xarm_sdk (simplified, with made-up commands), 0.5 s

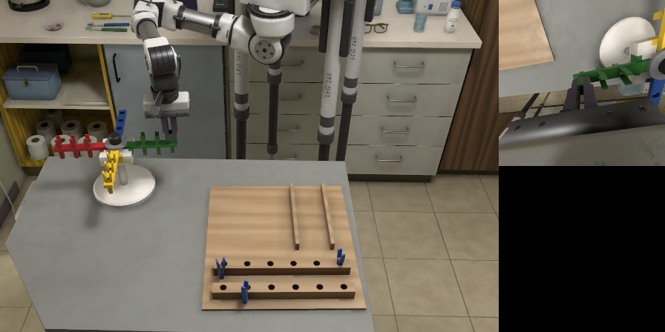R 605 -117 178, -1 1 -100, 50 -87 -1, 8. Base. Camera 1532 569 1030, -69 -34 -64, -44 90 0
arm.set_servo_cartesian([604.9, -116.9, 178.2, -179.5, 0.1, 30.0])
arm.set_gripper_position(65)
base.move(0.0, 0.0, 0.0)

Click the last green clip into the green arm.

arm.set_servo_cartesian([605.6, -116.4, 164.6, -179.7, 0.3, 30.1])
arm.set_gripper_position(42)
base.move(-0.2, 0.1, 0.0)
